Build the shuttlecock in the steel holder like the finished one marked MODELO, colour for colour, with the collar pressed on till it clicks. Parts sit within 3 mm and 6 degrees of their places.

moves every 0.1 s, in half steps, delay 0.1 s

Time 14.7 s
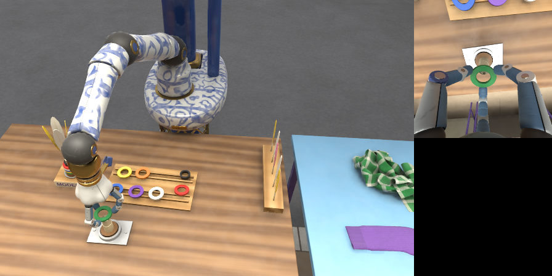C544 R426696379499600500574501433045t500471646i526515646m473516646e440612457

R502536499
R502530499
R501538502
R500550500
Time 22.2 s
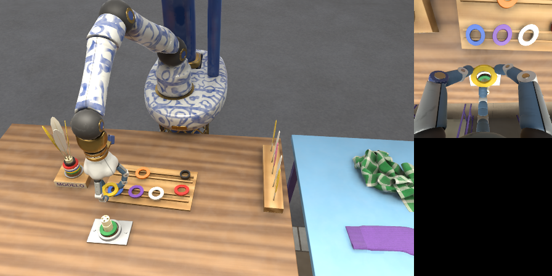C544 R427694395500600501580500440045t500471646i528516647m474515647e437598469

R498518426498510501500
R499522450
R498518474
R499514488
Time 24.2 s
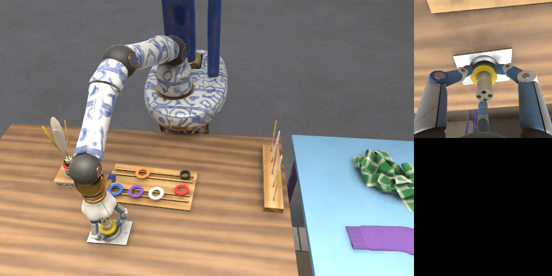C544 R426713379500600500574500433046t500471646i528515646m474515647e438620454

Rt500502499i497498499m503499499
Rt500501500i500500501m501500500
R500500500500502500500t500499500i501501500m499500500
Rt500498500i501501500m498501500
Rt500497500i502501499m497501500
Rt500497500i502501500m497502500
Rt500494500i504503500m495503500
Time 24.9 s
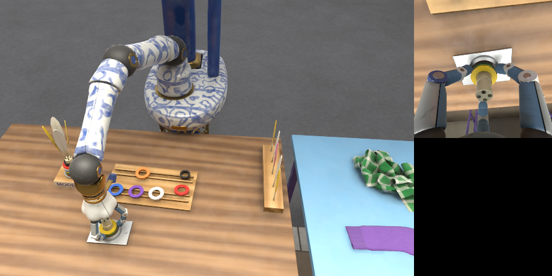C544 R426713379500600500574500433049t500469647i530516646m472516647e438620454

Ri502502500
hold
hold
R500490500
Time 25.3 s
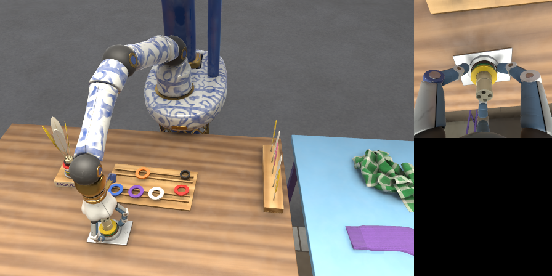C544 R426713379500600500574500433059t500463647i533518646m468519647e438620454

R498472501
R498448501
R501424502
R501410514494496502500
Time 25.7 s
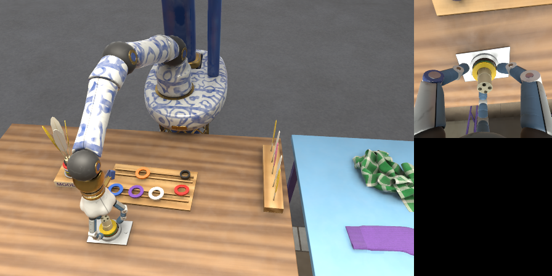C544 R426708379500600500574500433059t500463647i533519646m467519647e438618455

R500412536485488504500
R497428561479480509500
R494454581474470512500
R495480595481464512500
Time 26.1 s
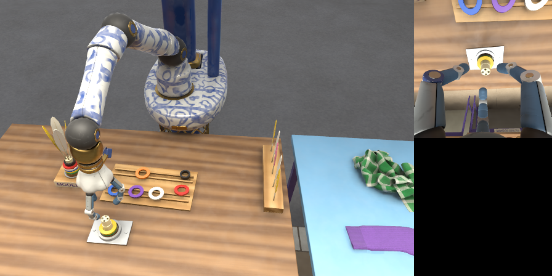C544 R426691385497599490579497439059t500463647i533519646m467519647e439599466

R494498603493460511500e493434586
R495520598509460505500
R494540583524460499500
R495560562531466494500
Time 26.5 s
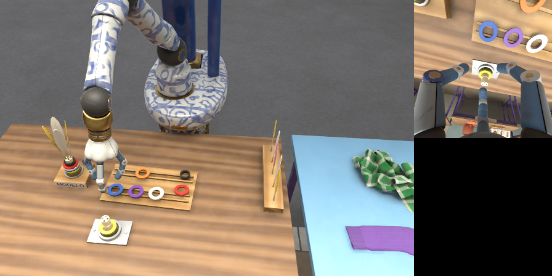C544 R425689405494598481593499463059t500463647i533519646m467519647e438584485

R496574541528474494500
R497572525519484495500
R500556513510494497500
R501536504
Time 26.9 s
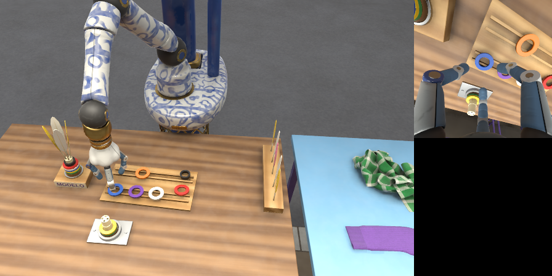C544 R424703415500600498598500482059t500463647i533519646m467519647e432590480

R501522502500500500500
R500510500
R500504500
hold
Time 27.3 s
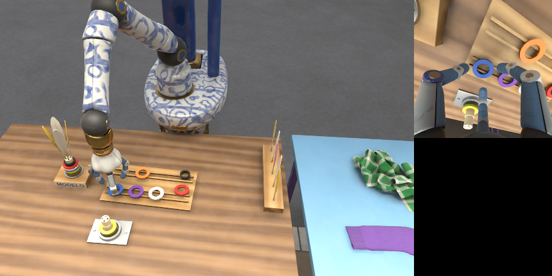C544 R424708416500600500598500482059t500463647i533519646m467519647e430593478

hold
hold
R500514500t500502500i498499500m503498500
R499528498t500509498i489494497m512493497
R500534497t500503499i497499499m503498499
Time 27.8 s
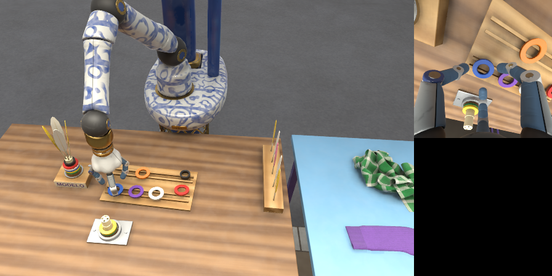C544 R424710416500600500598500482057t500464647i532518646m468518647e430594476

R500528497t500499500i501501500m499501500
R500520500t500496501i504503502
R498510501
R498504501
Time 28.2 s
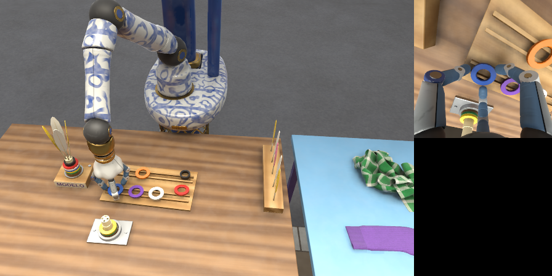C544 R424716415500600500598500482053t500465646i530517646m471517646e429597474

R500502500
hold
hold
Rt500502500i498498500m502499500
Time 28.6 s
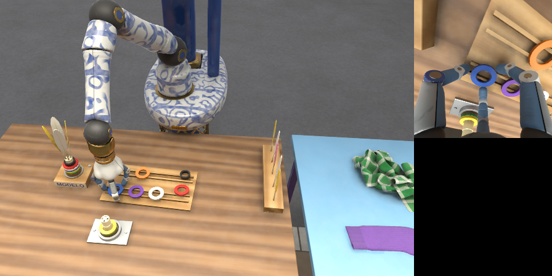C544 R424716415500600500598500482055t500465646i530518647m470518646e429597474

Rt500504500i496497500m504498500
Rt500504500i496497500
Rt500504500i495497500m504498500
Rt500504500m504498500
Rt500503499i496498498m503498499
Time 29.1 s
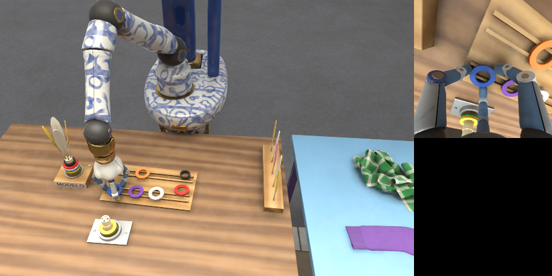C544 R424716415500600500598500482047t500468647i527516647m473516647e429597474

R500496500t500504498i494497497m505497498
R500482500t500503499
R500462500i495497498
R501436492500508500500i495497499
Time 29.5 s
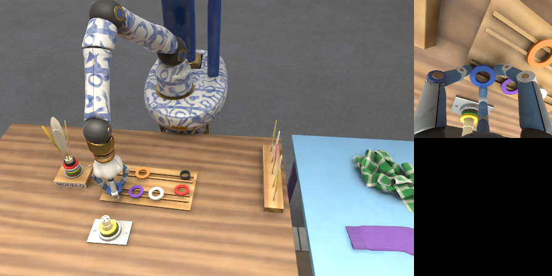C544 R424714415500600500598500482046t500469646i526515646m473516646e429596475

R502420480500516500500
R503424465500526500500
R505436451502532499500
R505456435502536499500
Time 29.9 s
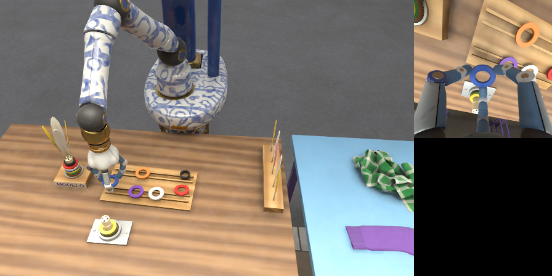C544 R424699410500600500595500469046t500468646i527515646m473516646e433591478

R507474424500536500500
R506488419498536501500
R505498418498534501500
R505506418500530500500
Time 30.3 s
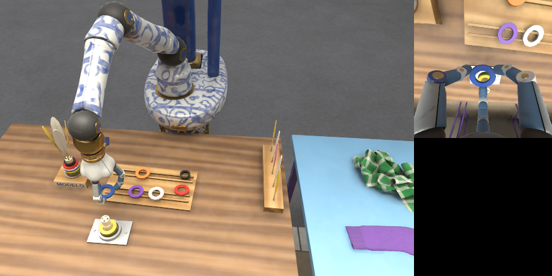C544 R425694394500600500584500445046t500468646i526515646m473516646e436597470

R506514422499526498500
R505518441497516500500
R502520463
R499516483498502501500
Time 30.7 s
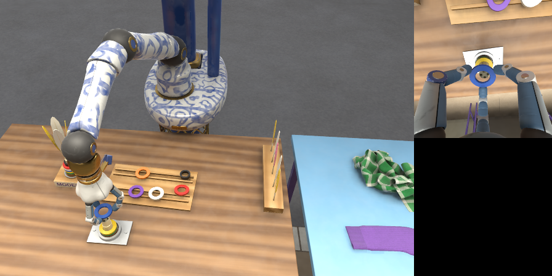C544 R426697380500600501574500433046t500468646i526515646m473516646e439612457

R498512491
R500506497
hold
hold
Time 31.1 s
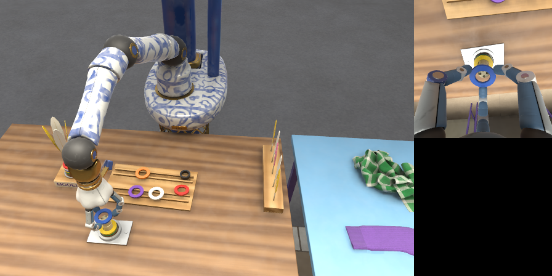C544 R426699379500600500574500433046t500468646i526515646m473516646e439614456

hold
R500510500
R503522500
R503534500
R503540500
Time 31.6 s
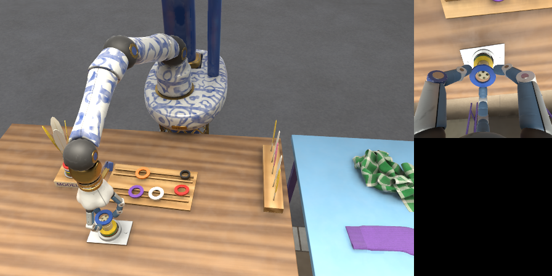C544 R426701378500600500574500433046t500468646i526515646m473516646e439615456

R500542500
R500538500
R500526500
R500514500
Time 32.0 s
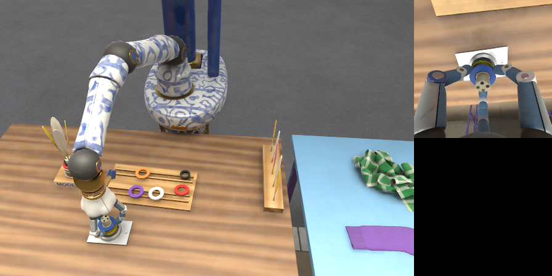C544 R427710379500600500574500433046t500468646i526515646m473516646e439618454

R500506500
hold
hold
Rt500504499i495498499m503497499
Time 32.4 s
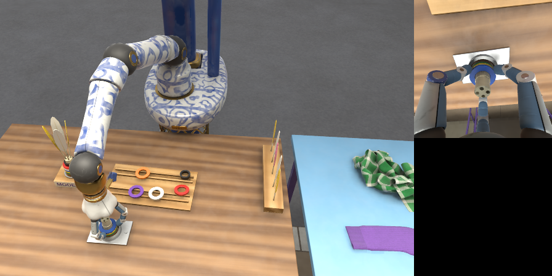C544 R427712379500600500574500433046t500468646i527515646m473516646e439619454

Rt500503499i496498499m503498499
Rt500501500i499499500m501499500
Rt500499500i501500500m500501500
Rt500498500i501501500m499501500
Rt500498500i502501500m498501500
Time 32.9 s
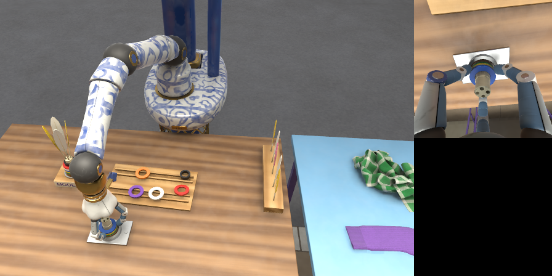C544 R427712379500600500574500433048t500468647i527515647m473516646e439619454

Rt500497500i502501500m498501500
Rt500496500i504503500m496502500
hold
Ri503502500
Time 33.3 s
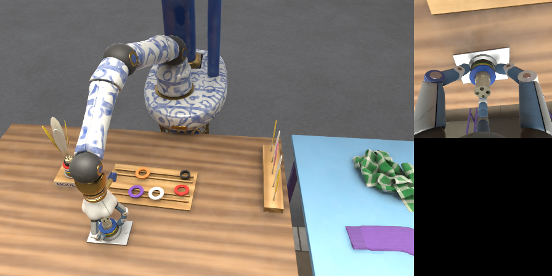C544 R427712379500600500574500433056t500463647i531518647m469518646e439619454

hold
R500496500
R500480500
R500458500m499500500
R502432503
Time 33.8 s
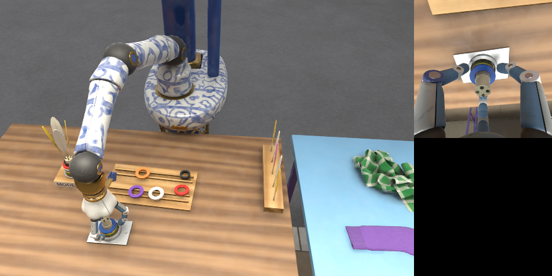C544 R427710378500600500574500433058t500463647i532519647m468518646e439619454

R506414508497500500500
R524414527485506504500
R544428550474514505500
R562450571465522504500
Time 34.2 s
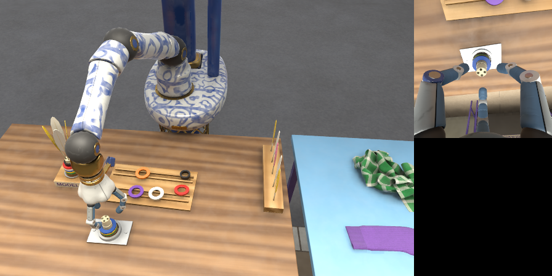C544 R430693382498600493572496431059t500463647i532519647m467518646e442599465

R570474577466528501500
R574494582481530495500
R574508579499530488500
R569528573517530487500
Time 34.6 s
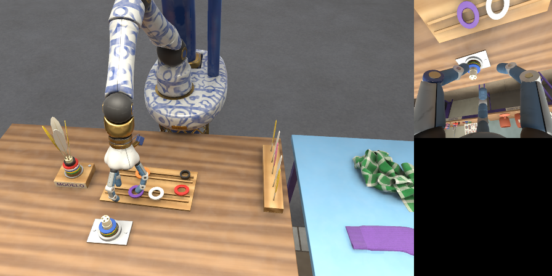C544 R443688395495596474559482421059t500463647i532519647m467518646e450583480

R563548562533530487500
R548568546538524491500
R532578531532516493500
R519568518519508495500
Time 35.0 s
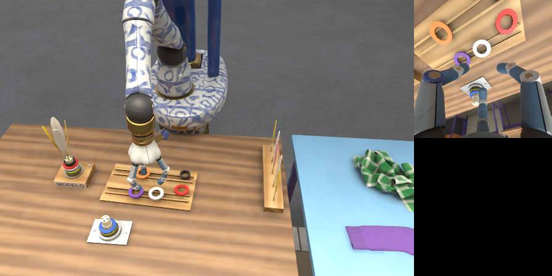C544 R455696408498600492540493409059t500463647i532519647m467518646e455583478

R507548509507502499500
R502530503
R500518500
hold
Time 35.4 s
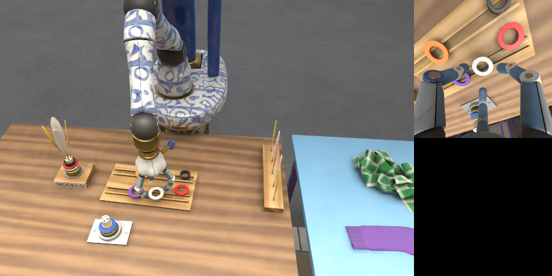C544 R458707411500600500537500407059t500463647i532519647m467518646e455589471

hold
hold
R501514504t500502500i497498499m502499500e491506495
R501530507t500509498i488493497m511494498
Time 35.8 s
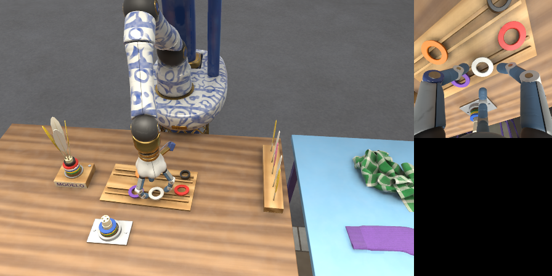C544 R458708411500600500537500407059t500463647i532519647m467518646e455589470

R499534506t500502499i497498499m503499499
R501530502t500499500i502501500m500501500
R500520500
R500512500t500498501i504502501
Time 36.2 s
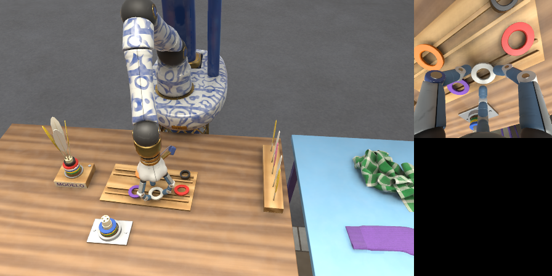C544 R458715412500600500537500407051t500465646i528516646m471517646e453593467

hold
R500502500m499500501
hold
hold
Rt500503500i498499500m502499500
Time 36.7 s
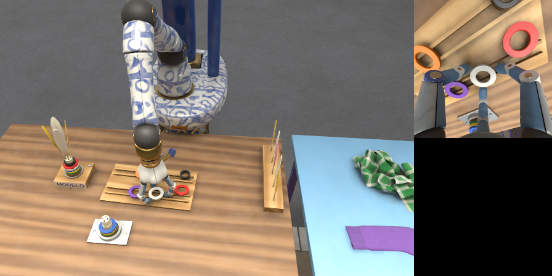C544 R458716412500600500537500407055t500464647i531518646m469518647e453593467

Rt500505500i496498500m505497500
hold
Rt500505500i496498500m505497500
Rt500501500i500500501m501499500
Rt500503499i496497499m505497498
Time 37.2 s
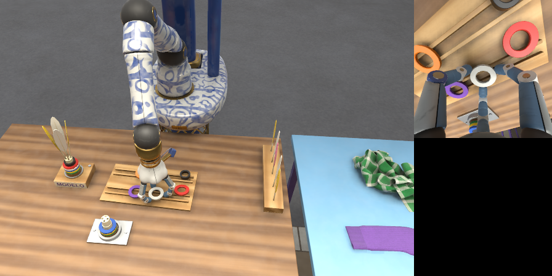C544 R458716412500600500537500407048t500469647i528516647m473516647e453593467

R500496500t500504498i494496498m506496497
R500482500t500505499i493496498m507496498
R497462500t500505499
R492436493500494500500
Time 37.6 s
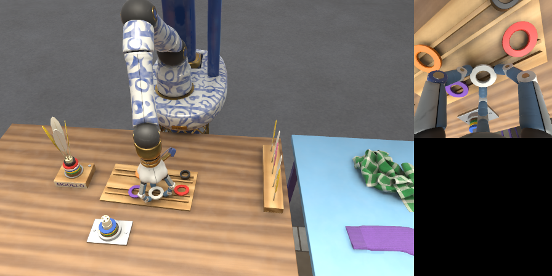C544 R458715412500600500537500407046t500469646i528516647m474515646e453592468

R484420482500488500500
R467420465500480500500
R451434450500474500500
R437456435500470500500
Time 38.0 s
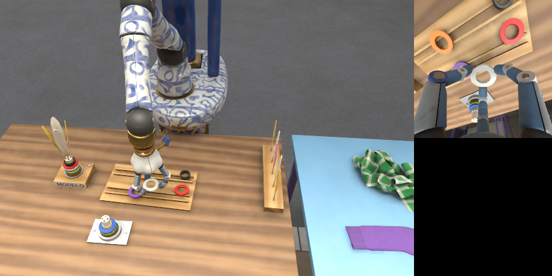C544 R454700408500600500545500410046t500470647i527516647m474515647e452588473

R431474427500468500500
R430490423500468500500
R428500424500470500500
R431508427500476500500
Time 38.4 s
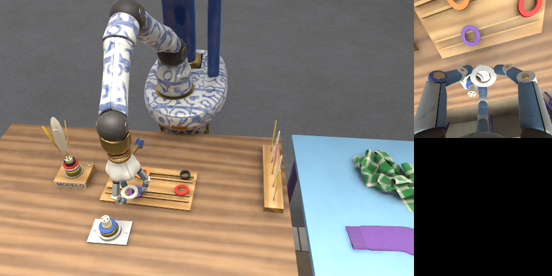C544 R439694391500600500566500425046t500470647i527516647m474515647e442599465

R440512435498482501500
R456518453498488501500
R474522470
R488520484
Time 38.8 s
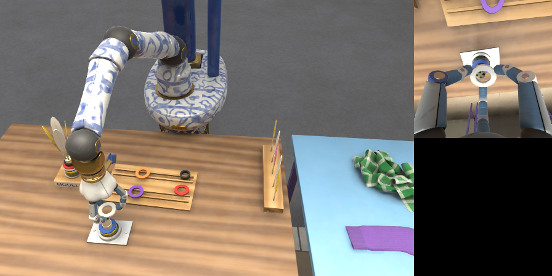C544 R428696381501600501574500433046t500470647i527516647m474515647e439611458

R496512495
R500504500
R500502500498500501500
hold
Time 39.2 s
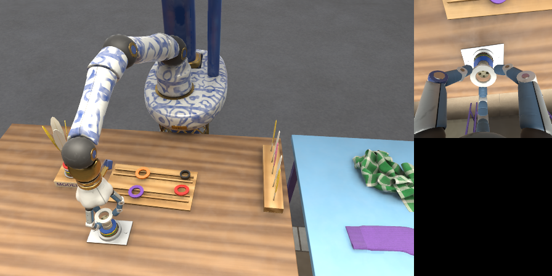C544 R426699379500600500574500433046t500470647i527516647m474515647e439614456

hold
R502510499
R502520499
R502532499
